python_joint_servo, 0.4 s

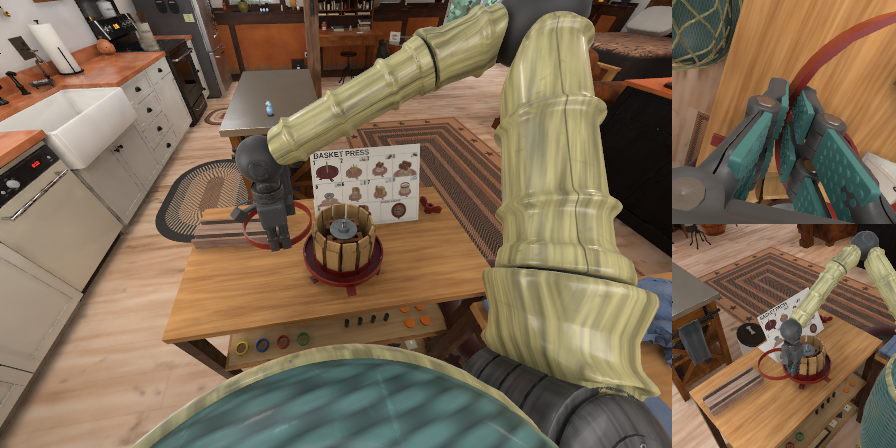R joints 126 30 59 126 -67 -64 -4, 539 -21 235, -4 1 -100, 100 -7 -5, 7. Torso joints 676. Base. Camera 127 -27 705, 65 -23 -72, -33 -94 0
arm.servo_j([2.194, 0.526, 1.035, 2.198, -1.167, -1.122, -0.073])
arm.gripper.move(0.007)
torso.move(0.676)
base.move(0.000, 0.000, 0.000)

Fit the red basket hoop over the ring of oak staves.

arm.servo_j([2.337, 0.735, 0.934, 2.288, -1.126, -1.161, 0.254])
arm.gripper.move(0.000)
